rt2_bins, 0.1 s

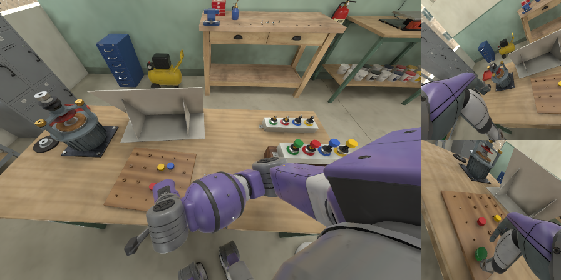R 313 50 64, 0 0 -100, 100 6 0, 25, tips 15 19 124, 15 75 125, 6 43 75, -10 40 66. L 339 383 429, 0 0 -100, -100 0 0, 96, tips 15 12 123, 21 -106 124, 4 -106 125, -12 -107 122. Base. Head -24 53. Camera 146 -30 567, 55 -25 -80, -41 -91 0

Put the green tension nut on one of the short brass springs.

0 128 128 128 128 128 128 188 128 128 128 128 128 128 128 128 128 128 128 128 128 128 128 128 128 128 0 128 128 128 128 128 128 128 128 128 128 128 128 128 128 128 128 128
